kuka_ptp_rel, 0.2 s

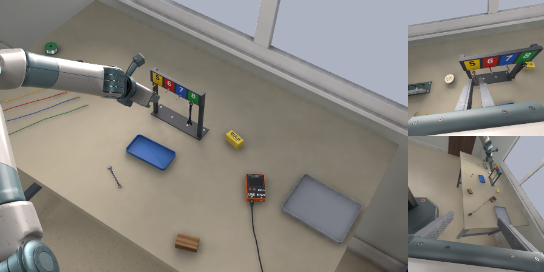R joints 78 24 -48 88 -72 89 -57, 616 7 335, -16 73 -66, 87 42 26, 128. L joints 30 110 -61 101 -119 30 64, 439 836 133, 50 42 -76, 65 -76 0, 19. Torso joints 627. Camera 229 -194 1257, 22 59 -78, 96 -28 6

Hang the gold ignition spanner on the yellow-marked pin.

R: PTP_REL {A1 -0.01, A2 0.03, A3 0.02, A4 0.05, A5 0.01, A6 -0.01, A7 0.01}
L: PTP_REL {A1 1.17, A2 2.15, A3 -1.48, A4 3.10, A5 -1.41, A6 0.03, A7 2.25}
